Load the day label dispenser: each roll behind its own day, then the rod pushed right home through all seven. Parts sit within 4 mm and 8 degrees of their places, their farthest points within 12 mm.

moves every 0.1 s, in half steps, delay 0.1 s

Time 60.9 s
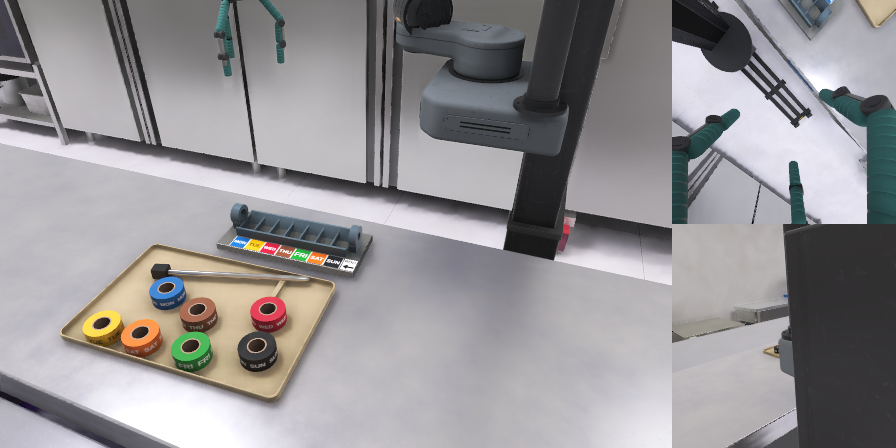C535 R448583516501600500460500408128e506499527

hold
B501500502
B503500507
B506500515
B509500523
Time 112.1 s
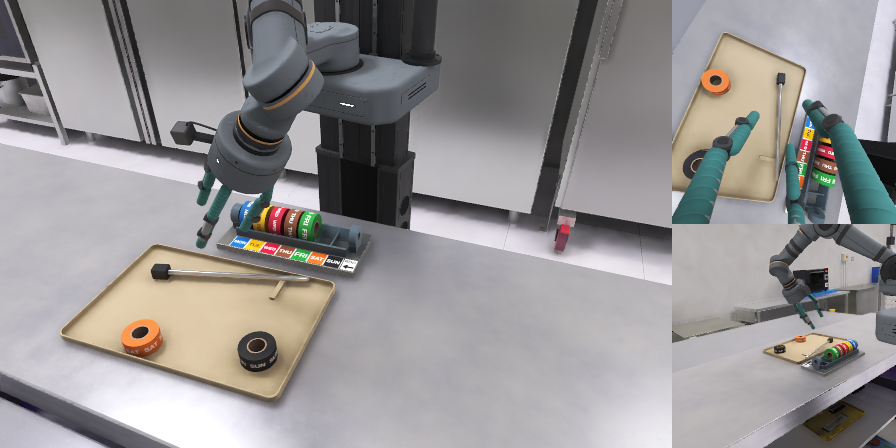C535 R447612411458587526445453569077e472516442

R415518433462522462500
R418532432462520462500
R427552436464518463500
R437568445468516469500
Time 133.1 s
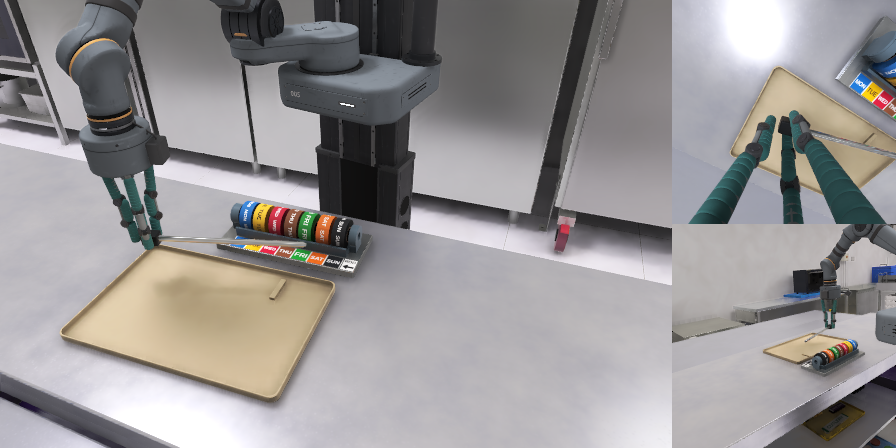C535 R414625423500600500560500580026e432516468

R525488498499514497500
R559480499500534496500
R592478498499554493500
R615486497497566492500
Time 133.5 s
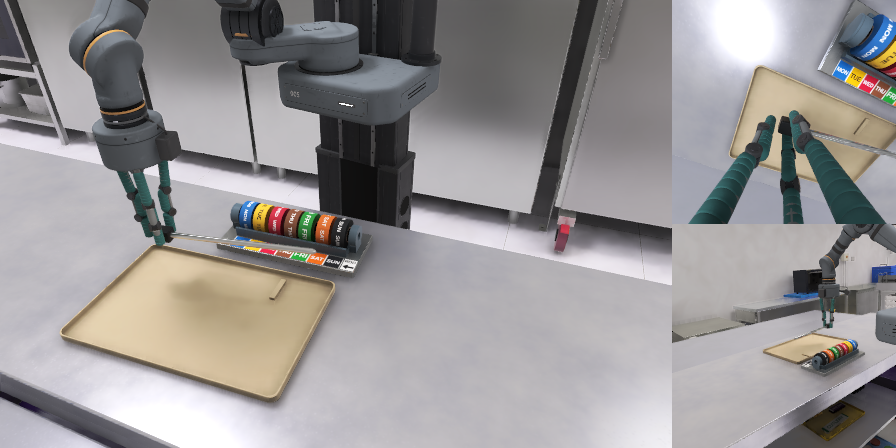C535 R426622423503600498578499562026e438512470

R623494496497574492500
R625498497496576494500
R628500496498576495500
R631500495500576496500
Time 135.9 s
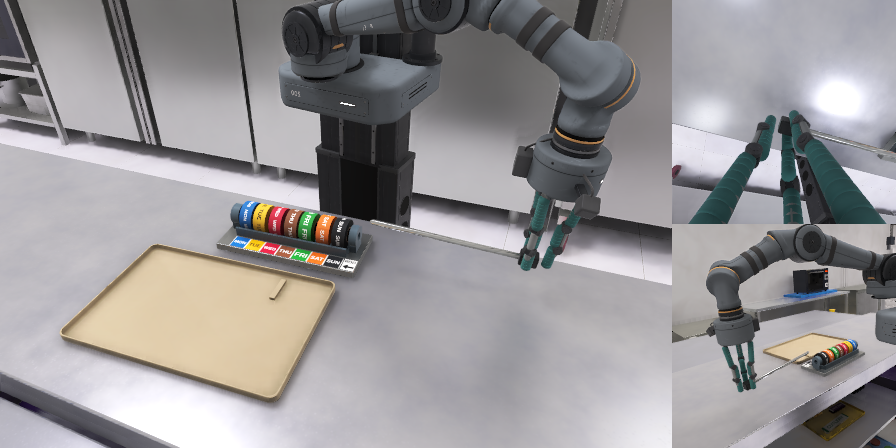C535 R576634410493600503423497436026e539540444

R498522499
R498510499500500500500
hold
hold
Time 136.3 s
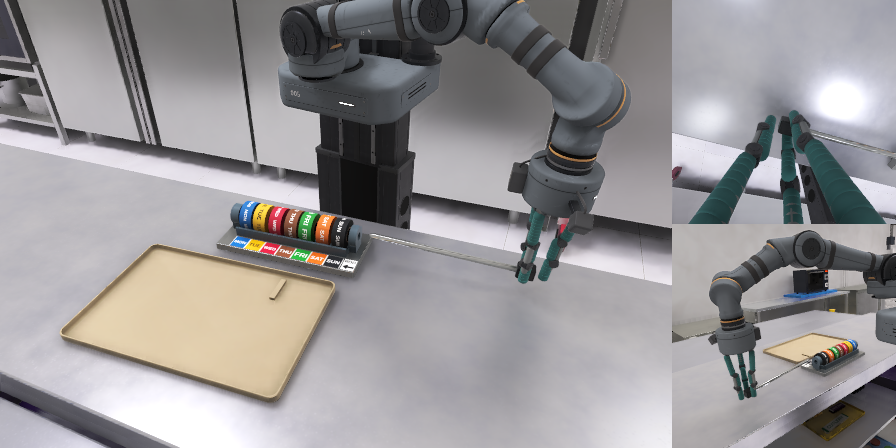C535 R576637410494600503423497436026e539542444

R500498500499500502500
hold
hold
hold
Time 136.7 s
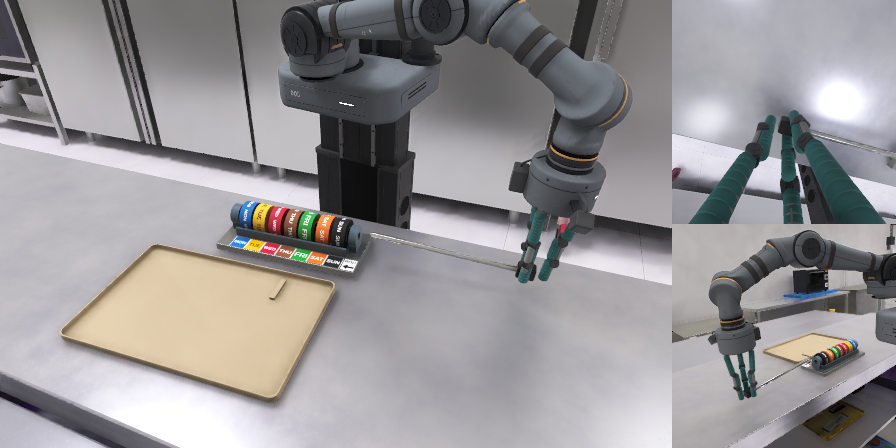C535 R576637410493600503423496436026e539542444

R499500502501502498500
R500498504500502496500
R502496505498500495500
R501496507498500495500
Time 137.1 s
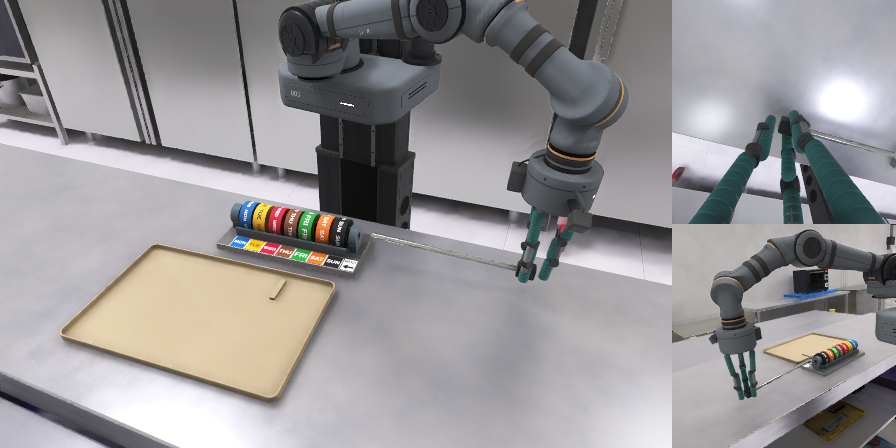C535 R576637410496600502423498436026e537541445

R501498507498502495500
hold
R502500501501500498500
R502500501
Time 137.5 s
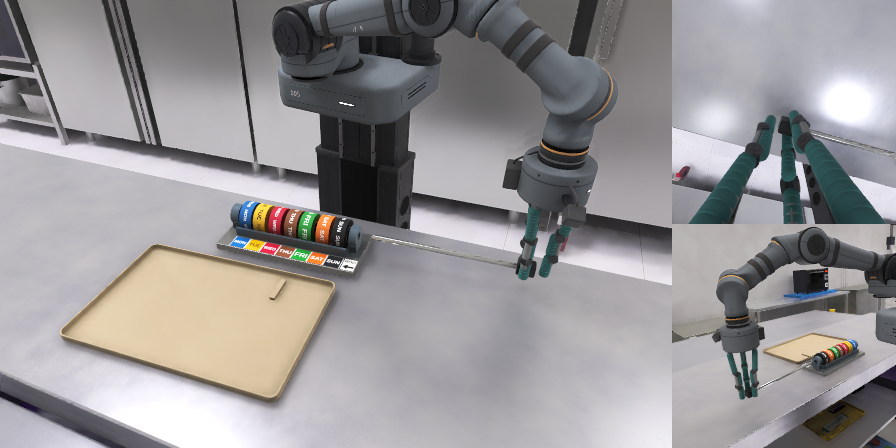C535 R576637411498600501422499437026e536540446

hold
hold
R497500501
R495502502
R489502504
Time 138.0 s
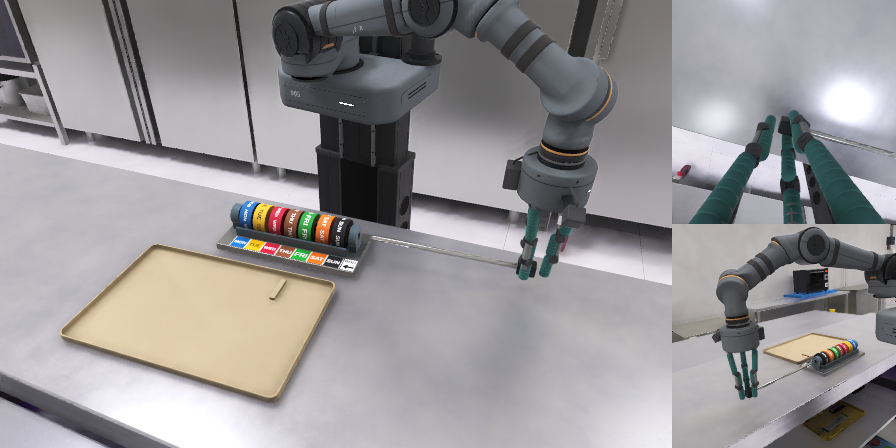C535 R576637411499600501422500437026e535540446

R482502507
R476502509e477500508
R474500510e477498508
R472500510
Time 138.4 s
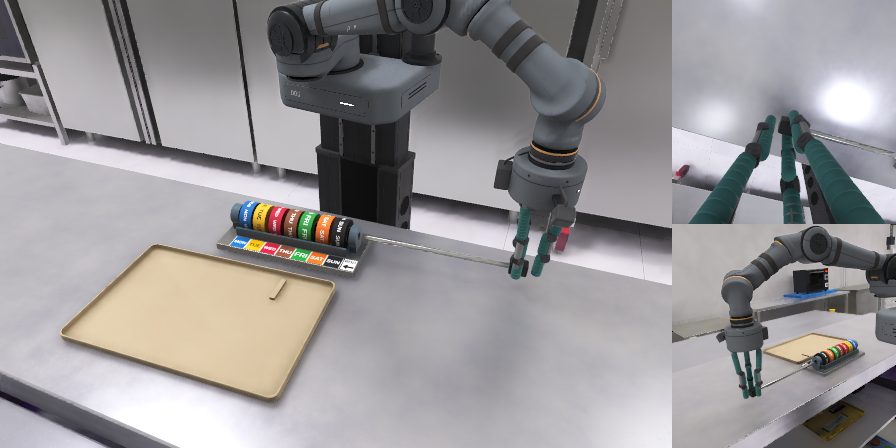C535 R572637413499600501422500437026e531539448

R474500510
R474500510
R470500513
R466500514
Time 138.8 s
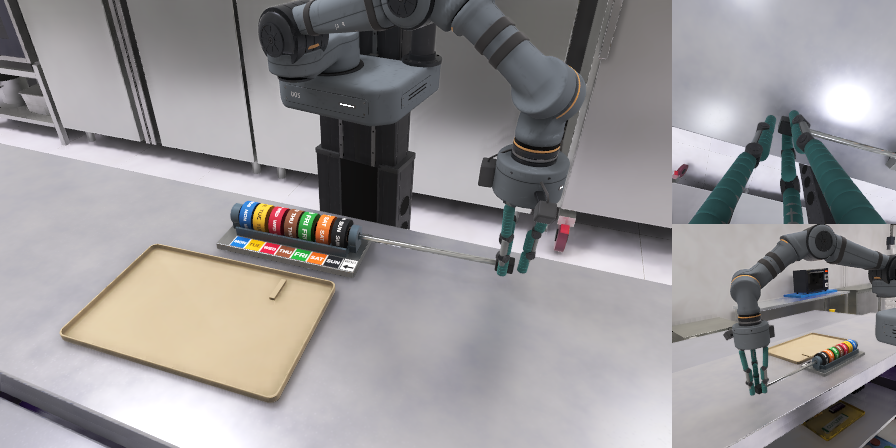C535 R567637415499600501423500437026e526536450

R467500512
R469502511
R474502510
R479502508
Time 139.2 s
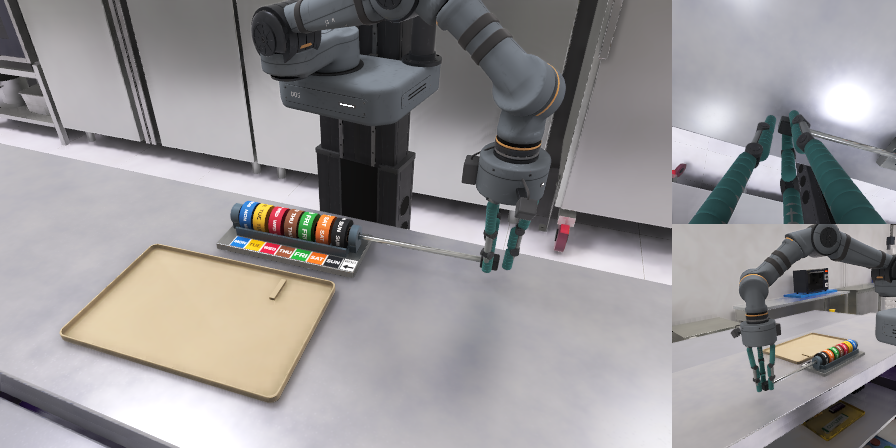C535 R561637417499600501423500437026e522534451

hold
R492500503
hold
hold
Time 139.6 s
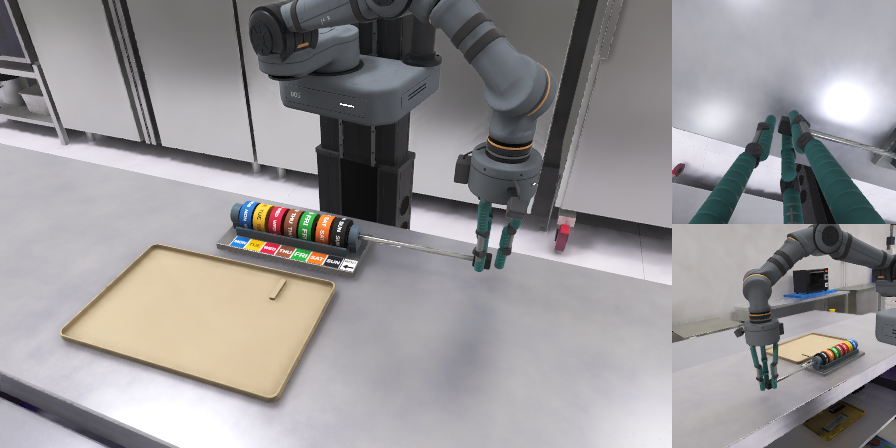C535 R559637418499600501423500437026e521534451

R495500502
R490500502
R482502506500500500500
R476502509
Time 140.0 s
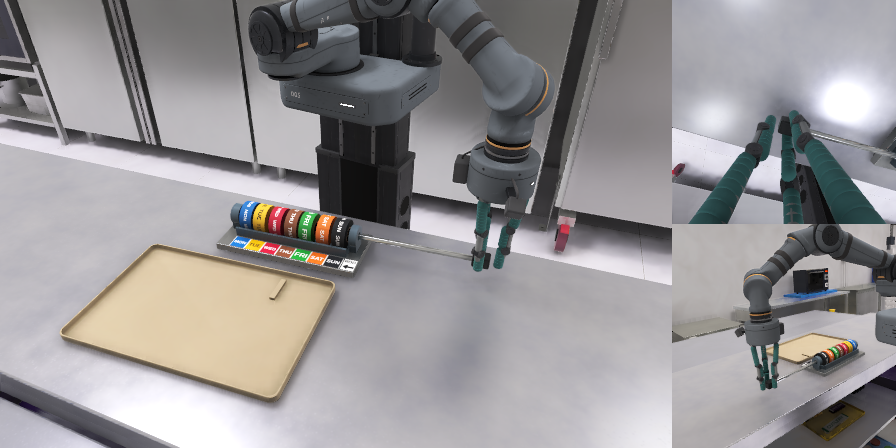C535 R558637418499600501423500437026e520533452

R471500512
R467502512
R464502513
R467502512
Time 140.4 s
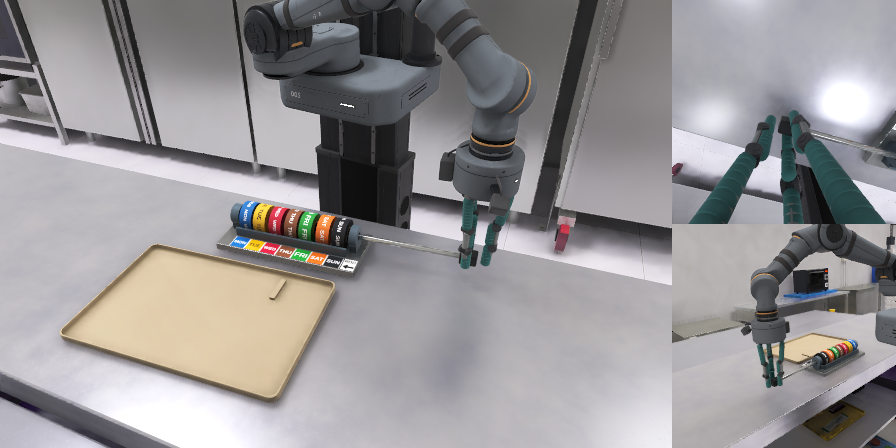C535 R552637420500600500423500436026e516531454

R466502514
R466502514
R467500512501502498500
R465502511
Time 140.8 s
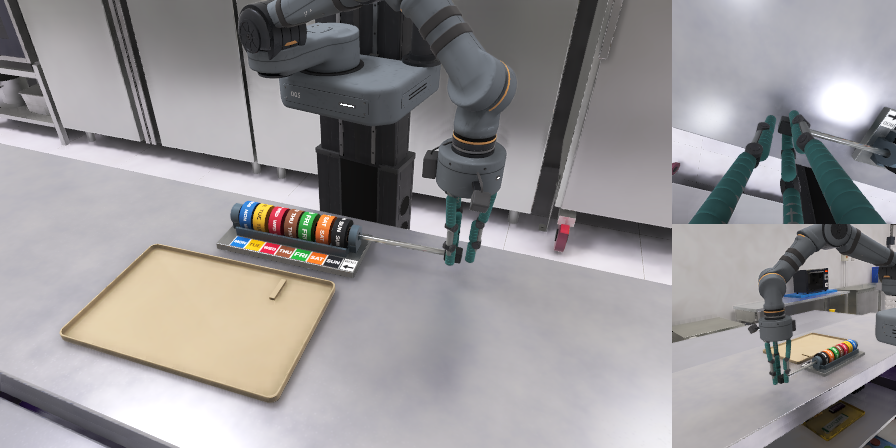C535 R546637422500600500423500436026e511528456

R466502514
R466502514
R466502514
R466502514
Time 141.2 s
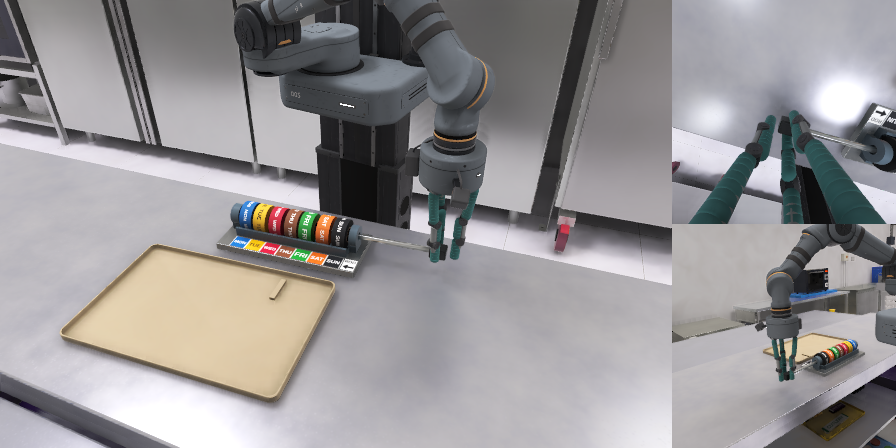C535 R540637425501600500423500436026e506526458

R466502514
R466502514
R465502515
R465502515
